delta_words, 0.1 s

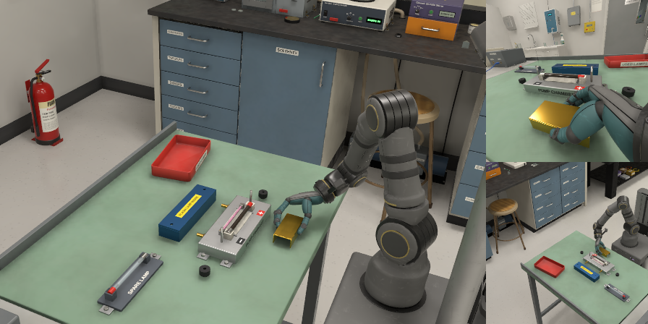R 158 822 1103, -31 64 -70, -92 0 39, 42, tips 13 12 104, 18 67 106, 4 67 105. Base. Camera 842, 3 50 86, 100 -5 0

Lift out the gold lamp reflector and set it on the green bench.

R right 0 open 4t500498500i500503500m500502500 B500500500
